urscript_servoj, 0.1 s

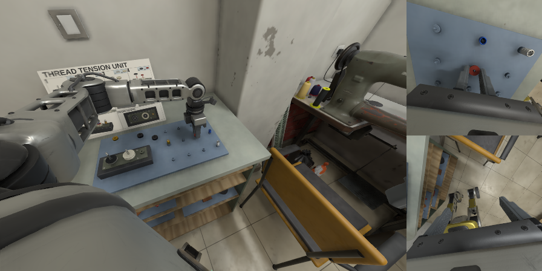R joints 131 57 -96 129 -54 98 -106, 282 -192 295, 0 0 -100, 0 -100 0, 110. L joints 75 53 -85 91 81 -83 0, 474 284 39, 0 0 -100, -62 -78 0, 24. Torso joints 433. Base. Head 30 45. Camera 111 41 459, 61 35 -71, 50 -87 0
servoj([2.2849, 0.9878, -1.6716, 2.2533, -0.9512, 1.7074, -1.8530]) # right
rq_move(0) # right
servoj([1.3025, 0.9203, -1.4842, 1.5930, 1.4063, -1.4485, 0.0059]) # left
rq_move(200) # left
set_torso([0.433])
set_base([0.000, 0.000, 0.0000])
set_head([0.5213, 0.7828])

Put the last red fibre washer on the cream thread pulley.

servoj([1.3475, 0.9492, -1.5007, 1.6315, 1.4350, -1.4678, 0.0150]) # left
rq_move(228) # left
set_base([0.000, 0.000, 0.0003])
